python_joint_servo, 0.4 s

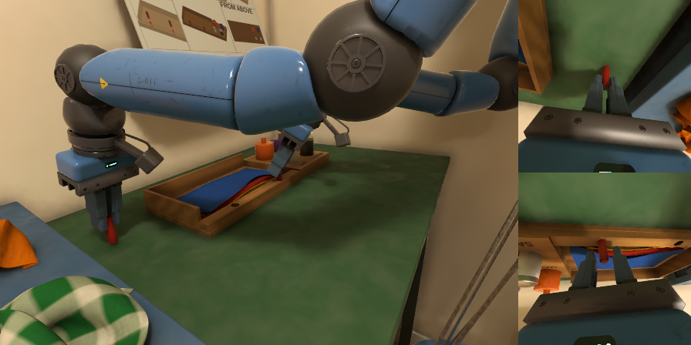R joints -36 5 98 -9 -74 18, 506 49 56, 49 16 -85, -31 95 0, 30. L joints 17 25 73 2 -84 -9, 620 375 47, 25 4 -97, -15 99 0, 13. Torso joints 683. Base. Camera 170 531 249, 59 -74 -33, -79 -61 -6
right.servo_j([-0.626, 0.096, 1.709, -0.165, -1.283, 0.311])
right.gripper.move(0.030)
left.servo_j([0.303, 0.438, 1.276, 0.041, -1.458, -0.156])
left.gripper.move(0.013)
torso.move(0.683)
base.move(0.000, 0.000, 0.000)

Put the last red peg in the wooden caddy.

right.servo_j([-0.633, 0.075, 1.789, -0.166, -1.343, 0.307])
left.servo_j([0.302, 0.428, 1.344, 0.040, -1.517, -0.152])
left.gripper.move(0.008)
